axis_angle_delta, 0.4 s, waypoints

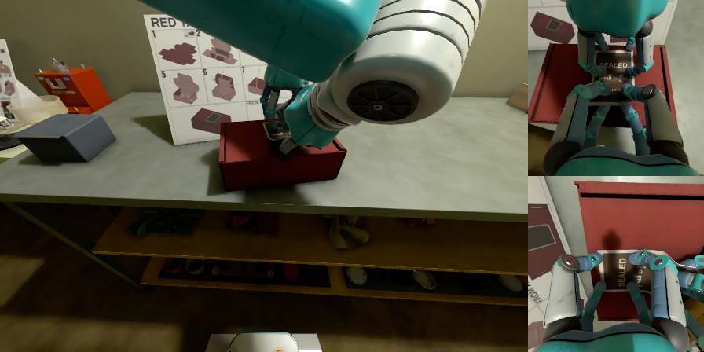R 534 -44 90, 1 0 -100, -82 57 -1, 52, tips 0 -33 123, 33 0 123, 0 33 123, -31 0 123. L 456 -59 104, 73 15 -67, 60 -61 52, 26, tips 0 18 124, 18 0 123, 0 -21 123, -18 0 123. Base. Head 0 43. Camera 158 0 269, 73 0 -68, 0 -100 0

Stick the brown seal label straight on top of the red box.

right position: -0.1 -0.3 -1.1; rotation: -0.85 0.50 0.17 1.0; gripper: 5.5; thumb: 0.0 0.0 0.0; index: 0.0 0.0 0.0; middle: 0.0 0.1 0.1; ring: -1.2 0.0 0.2
left position: -0.1 0.1 0.0; rotation: 0.72 0.61 0.32 0.2; gripper: 2.5; thumb: 0.0 0.0 0.0; index: -0.1 0.0 0.0; middle: 0.0 0.2 0.0; ring: 0.0 0.0 -0.1
base: 0.0 0.0 0.0
